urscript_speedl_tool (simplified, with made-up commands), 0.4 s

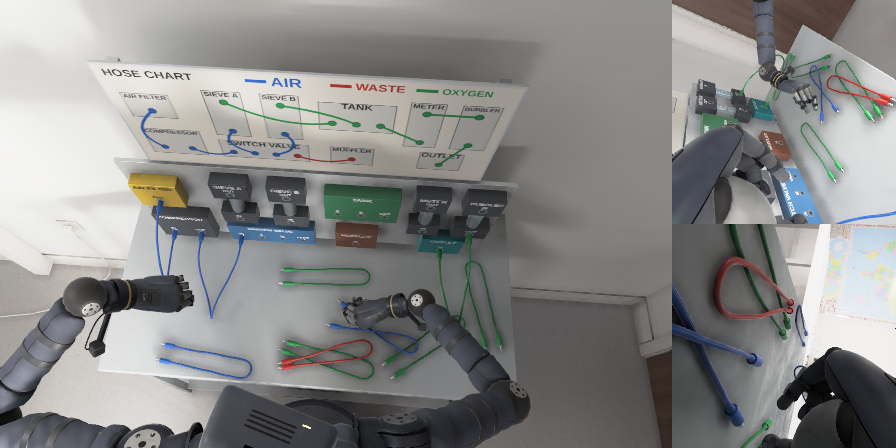R 35 1380 380, -58 59 56, -70 0 -72, 14, tips 15 27 125, 15 67 126, 6 44 74, -10 40 66, -22 39 60. L -358 1073 319, 5 91 42, -99 0 12, 19, tips 15 -23 124, 15 -71 125, 6 -43 74, -10 -40 66, -22 -39 60. Base. Camera 1442, 0 91 42, 100 1 0

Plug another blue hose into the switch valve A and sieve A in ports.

right: speedl(in_tool([0.047, -0.002, 0.069, -0.05, -0.02, -0.05]), a=5)
right: rq_move(218)
right: set_thumb([0.000, 0.000, 0.000])
right: set_index([0.000, 0.000, 0.000])
right: set_middle([0.000, 0.000, 0.000])
right: set_ring([0.000, 0.000, 0.000])
right: set_little([0.000, 0.000, 0.000])
left: speedl(in_tool([0.000, 0.000, 0.000, 0.00, 0.00, 0.00]), a=5)
left: rq_move(205)
left: set_thumb([0.000, 0.000, 0.000])
left: set_index([0.000, 0.000, 0.000])
left: set_middle([0.000, 0.000, 0.000])
left: set_ring([0.000, 0.000, 0.000])
left: set_little([0.000, 0.000, 0.000])
set_base([0.000, 0.000, 0.000])
